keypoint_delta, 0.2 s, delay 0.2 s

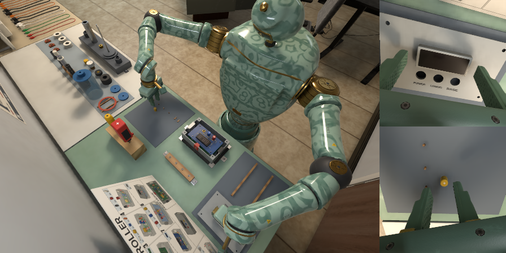R -169 661 536, 0 100 -1, -49 -1 -87, 31. L 132 712 9, 0 100 0, -72 0 69, 96. Base. Camera 1616, 0 86 51, 100 0 0

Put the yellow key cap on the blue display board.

R486551508499499502499499502 L500500500 B500500500
